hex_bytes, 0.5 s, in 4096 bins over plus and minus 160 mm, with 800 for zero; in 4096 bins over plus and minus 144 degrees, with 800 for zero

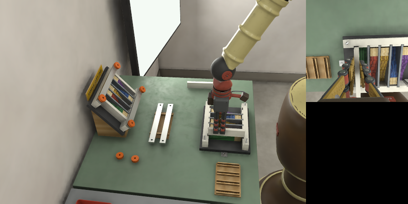R 178 931 907, 0 100 0, 17 0 98, 11. Base. Camera 1022, -6 65 76, 100 8 0

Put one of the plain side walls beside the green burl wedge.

81280C837800800800F45800800800
